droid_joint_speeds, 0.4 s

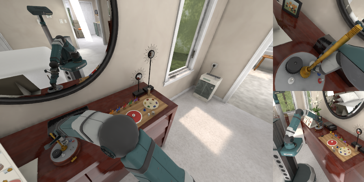R joints -65 38 86 18 15, 328 619 62, -13 10 -99, 61 79 0, 2, tips 16 34 125, 16 57 126, 6 45 63. Torso joints 489. Base. Camera 27 173 675, 80 0 -60, 0 -100 0

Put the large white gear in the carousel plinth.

[0.00, 0.00, 0.00, 0.00, 0.00, 0.90, 0.001, -0.024, 0.004, -0.002, 0.024, 0.005, 0.000, 0.000, 0.000, 0.000, 0.000, 0.000, 0.000]
